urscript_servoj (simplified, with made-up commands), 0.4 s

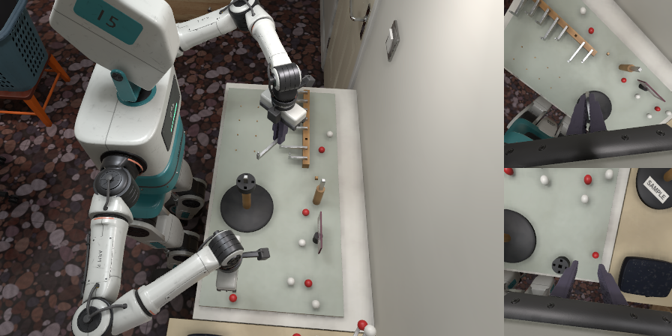R joints 92 87 -85 124 -86 96 -142, 336 -385 158, 0 0 -100, -1 -100 0, 45. L joints 112 13 -92 83 -69 94 -61, 450 14 269, -1 -1 -100, 75 -66 0, 7. Torso joints 379. Base. Camera 414 -648 1235, -4 50 -87, 100 6 0
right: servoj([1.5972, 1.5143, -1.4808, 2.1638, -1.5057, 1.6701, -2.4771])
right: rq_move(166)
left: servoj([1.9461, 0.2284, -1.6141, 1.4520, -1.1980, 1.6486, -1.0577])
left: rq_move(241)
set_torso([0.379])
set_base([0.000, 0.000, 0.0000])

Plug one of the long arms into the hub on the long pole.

right: servoj([1.5966, 1.5156, -1.4812, 2.1640, -1.5059, 1.6684, -2.4782])
left: servoj([2.0606, -0.0030, -1.6061, 1.4033, -1.0712, 1.5821, -0.4394])
left: rq_move(255)
set_base([0.000, 0.000, 0.0002])
